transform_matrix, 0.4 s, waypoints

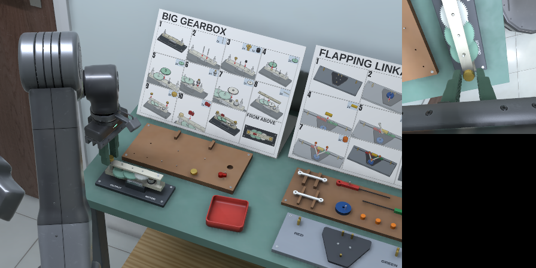R 501 162 82, 0 0 -100, -99 16 0, 24. Base. Camera -545 -489 1195, 71 28 -65, 38 -92 2
matrix: -0.156 -0.988 -0.001 0.501 -0.988 0.156 -0.005 0.162 0.005 0.000 -1.000 0.082; gripper: 0.024
base: 0.000 0.000 0.000

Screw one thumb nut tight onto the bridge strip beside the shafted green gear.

matrix: 0.713 -0.701 0.001 0.501 -0.701 -0.713 -0.004 0.161 0.004 0.002 -1.000 0.082
